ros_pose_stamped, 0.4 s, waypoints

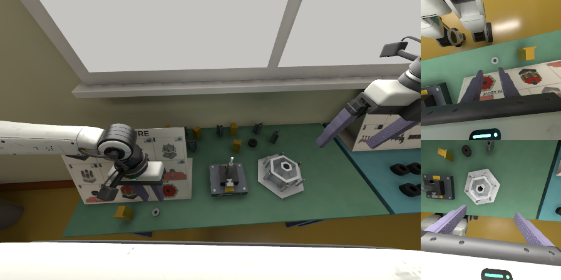R 379 -365 298, 0 0 -100, 0 -100 0, 128. L 281 195 107, -16 -1 -99, -1 100 -1, 41. Base. Head 1 52. Camera 145 1 599, 62 1 -79, 2 -100 0
right_pose: {position: {x: 0.3791, y: -0.3647, z: 0.2975}, orientation: {x: -1.000, y: -0.002, z: -0.002, w: 0.001}}
right_gripper: {position: 0.1280}
left_pose: {position: {x: 0.2814, y: 0.1953, z: 0.1069}, orientation: {x: 0.007, y: -0.997, z: 0.004, w: 0.080}}
left_gripper: {position: 0.0411}
base: {forward: 0.0000, left: 0.0000, turn_left: 0.000}
head: {pan: 0.016, tilt: 0.907}

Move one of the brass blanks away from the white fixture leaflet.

right_pose: {position: {x: 0.3790, y: -0.3647, z: 0.2972}, orientation: {x: -1.000, y: -0.002, z: -0.002, w: 0.000}}
left_pose: {position: {x: 0.2629, y: 0.3114, z: 0.1003}, orientation: {x: -0.007, y: -0.996, z: -0.002, w: 0.088}}
